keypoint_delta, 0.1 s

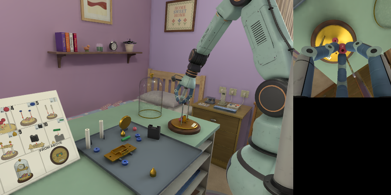R 200 286 958, -25 96 10, 25 -3 97, 15, tips 0 -15 146, 14 8 145, -13 7 146. Base. Camera 1298, 1 27 96, 100 -3 0

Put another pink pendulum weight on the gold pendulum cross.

R540505507504500510496501482t500507497i491496496m510495495 B500500500
